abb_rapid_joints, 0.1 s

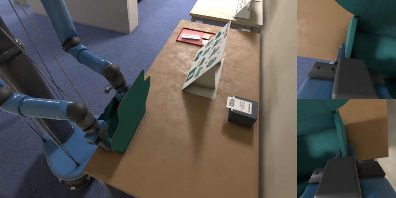R joints -13 -2 96 -5 -70 13, 506 -134 823, 43 1 -90, 1 -100 0, 14. L joints -18 -1 95 -9 -71 21, 504 111 823, 42 1 -91, 3 -100 0, 13. Torso joints 736. Base. Camera 811 -391 1547, -26 60 -75, 92 40 0
T_ROB_R: MoveAbsJ [-13.2,-1.9,96.1,-5.4,-69.7,13.3], vmax, fine, tool0;
T_ROB_R: g_MoveTo 14.2;
T_ROB_L: MoveAbsJ [-17.9,-0.7,95.0,-8.6,-71.1,20.9], vmax, fine, tool0;
T_ROB_L: g_MoveTo 13.0;
Set_torso [736.3];
Set_base [0.0,0.0,0.0];

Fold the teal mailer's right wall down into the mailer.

T_ROB_R: MoveAbsJ [-13.1,-1.9,95.1,-6.1,-68.1,13.9], vmax, fine, tool0;
T_ROB_R: g_MoveTo 4.2;
T_ROB_L: MoveAbsJ [-18.0,-1.3,95.2,-9.1,-69.6,21.1], vmax, fine, tool0;
T_ROB_L: g_MoveTo 4.1;
Set_torso [734.5];
